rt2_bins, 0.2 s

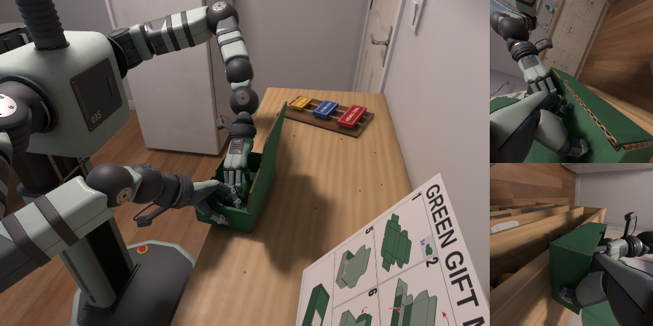R 460 -145 911, 71 -12 -70, 8 99 -8, 19, tips 13 29 103, 18 63 105, 4 58 106, -11 56 101. L 457 -21 895, 21 -7 -97, 18 98 -3, 58, tips 9 -7 104, 17 -77 106, 3 -78 105, -11 -79 102. Base. Camera 611 -584 1399, -19 78 -60, 98 22 -4

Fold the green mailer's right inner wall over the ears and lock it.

0 128 127 129 127 129 129 247 128 129 127 128 126 128 128 127 128 128 127 128 128 128 128 128 128 128 53 128 128 128 128 128 128 128 128 128 128 128 128 128 128 128
